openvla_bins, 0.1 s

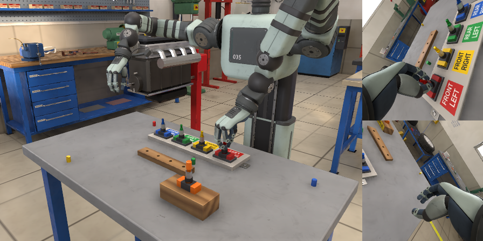R -229 -118 1095, 1 94 34, -46 30 -84, 22, tips 12 22 104, 20 56 105, 5 57 105, -8 34 55. L 128 71 852, 1 94 34, 92 -14 37, 5, tips 17 -30 104, 21 -50 105, 4 -45 103, -8 -36 47. Base. Camera 411, 0 -94 -34

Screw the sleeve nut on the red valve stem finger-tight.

128 128 128 128 128 128 69 128 128 128 128 128 128 128 128 128 128 128 128 128 127 128 128 128 128 20 128 129 128 128 127 128 128 128 128 128 128 128 128 128 128
